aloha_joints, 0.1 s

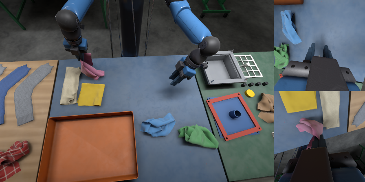R joints 5 -19 118 -8 -98 -8, 315 -265 142, 0 -14 -99, 3 -99 14, 6. L joints 17 -5 103 23 -92 -107, 436 232 142, 19 -35 -92, -98 1 -21, 31. Torso joints 840. Base. Camera 738 10 704, -39 5 -92, 0 100 6
[0.290, -0.083, 1.792, 0.397, -1.612, -1.870, 0.33, 0.080, -0.336, 2.067, -0.138, -1.714, -0.131, 0.06, 0.840, 0.000, 0.000, 0.000]

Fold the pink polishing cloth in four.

[0.290, -0.083, 1.792, 0.397, -1.612, -1.870, 0.33, 0.080, -0.336, 2.067, -0.138, -1.714, -0.130, 0.00, 0.840, 0.000, 0.000, 0.000]
